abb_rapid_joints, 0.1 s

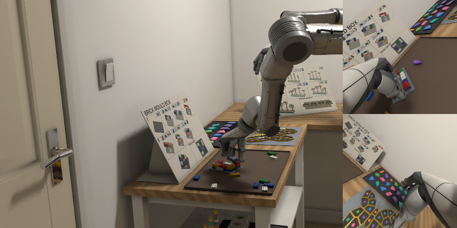R joints 34 103 -27 112 -93 58 -149, 524 -421 298, 0 0 -100, 100 0 0, 104, tips 9 -10 133, 25 112 135, 7 113 135, -11 113 131. L joints 92 43 -128 104 15 -30 113, 645 80 30, 1 0 -100, -89 45 -1, 0, tips 19 -46 121, 20 -57 122, 7 -47 76, -10 -43 68. Torso joints 722. Camera 469 1637 528, 24 -95 -19, -97 -23 -6
T_ROB_R: MoveAbsJ [34.4,102.8,-26.7,112.2,-92.7,58.3,-149.4], vmax, fine, tool0;
T_ROB_R: g_MoveTo 103.7;
T_ROB_R: Set_thumb [8.8,-10.0,133.1];
T_ROB_R: Set_index [24.9,112.3,134.9];
T_ROB_R: Set_middle [6.5,112.7,135.3];
T_ROB_R: Set_ring [-11.4,113.1,131.3];
T_ROB_L: MoveAbsJ [91.7,42.5,-128.4,103.8,14.6,-30.1,112.9], vmax, fine, tool0;
T_ROB_L: g_MoveTo 0.0;
T_ROB_L: Set_thumb [18.9,-45.7,121.2];
T_ROB_L: Set_index [20.0,-56.7,122.2];
T_ROB_L: Set_middle [7.0,-46.8,76.4];
T_ROB_L: Set_ring [-10.4,-43.4,68.3];
Set_torso [722.2];

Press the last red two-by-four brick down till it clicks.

T_ROB_R: MoveAbsJ [35.0,101.9,-26.8,111.5,-93.1,59.2,-149.7], vmax, fine, tool0;
T_ROB_L: MoveAbsJ [89.4,41.5,-128.1,101.8,14.0,-29.8,112.7], vmax, fine, tool0;
T_ROB_L: Set_thumb [19.7,-51.9,120.0];
T_ROB_L: Set_index [21.0,-50.7,121.2];
T_ROB_L: Set_middle [7.0,-46.8,74.9];
T_ROB_L: Set_ring [-10.5,-43.8,66.3];
Set_torso [721.0];
